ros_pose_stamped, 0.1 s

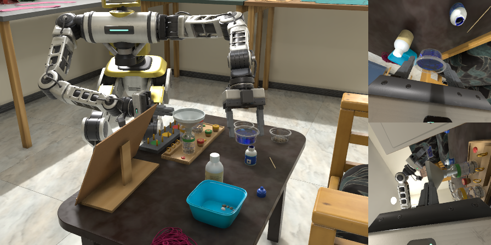R 485 234 141, 31 95 3, -1 4 -100, 0. L 637 465 141, 49 10 -87, -21 98 -1, 72. Base. Camera 1608 360 586, -92 -7 -39, -7 100 -1
right_pose: {position: {x: 0.4855, y: 0.2343, z: 0.1414}, orientation: {x: -0.686, y: 0.117, z: -0.105, w: 0.711}}
right_gripper: {position: 0.0004}
left_pose: {position: {x: 0.6375, y: 0.4652, z: 0.1413}, orientation: {x: -0.101, y: 0.961, z: 0.023, w: 0.258}}
left_gripper: {position: 0.0721}
base: {forward: 0.0000, left: 0.0000, turn_left: 0.000}

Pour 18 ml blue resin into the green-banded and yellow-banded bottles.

right_pose: {position: {x: 0.4855, y: 0.2343, z: 0.1417}, orientation: {x: -0.686, y: 0.117, z: -0.105, w: 0.711}}
right_gripper: {position: 0.0003}
left_pose: {position: {x: 0.6355, y: 0.4628, z: 0.1732}, orientation: {x: -0.084, y: 0.962, z: 0.018, w: 0.258}}
left_gripper: {position: 0.0680}
base: {forward: 0.0000, left: 0.0000, turn_left: 0.001}
